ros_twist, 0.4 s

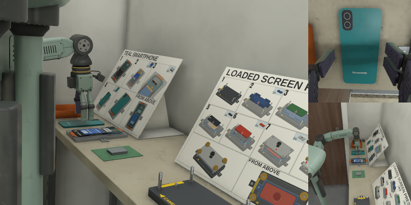R 736 -193 39, 6 -6 -100, -92 -40 -3, 84. Base. Camera -461 -249 333, 97 -16 -19, -15 -99 8

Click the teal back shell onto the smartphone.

twist: {linear: {x: -0.001, y: 0.001, z: -0.050}, angular: {x: 0.12, y: 0.10, z: 0.00}}
gripper: {position: 0.084}
cmd_vel: {linear: {x: 0.000, y: 0.000}, angular: {z: 0.000}}
